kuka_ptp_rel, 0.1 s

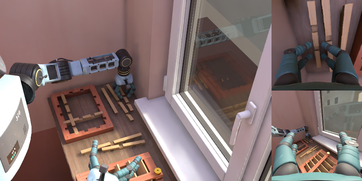R joints 28 27 -7 120 -80 69 -116, 448 -50 1220, 17 98 -7, 98 -17 -13, 112, tips 19 -66 131, 19 66 131, -19 66 131, -19 -66 131. L joints 2 53 17 62 49 -87 -8, 351 641 818, 0 0 -100, -91 -41 0, 22, tips 19 19 131, 19 -19 131, -19 -19 131, -19 19 131. Torso joints 739. Base. Camera 590 -692 2076, -10 73 -67, 99 15 1

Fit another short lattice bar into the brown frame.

L: PTP_REL {A1 0.30, A2 -0.25, A3 -0.23, A4 -0.60, A5 -0.25, A6 0.45, A7 0.40}
L: GRIP(22.0)
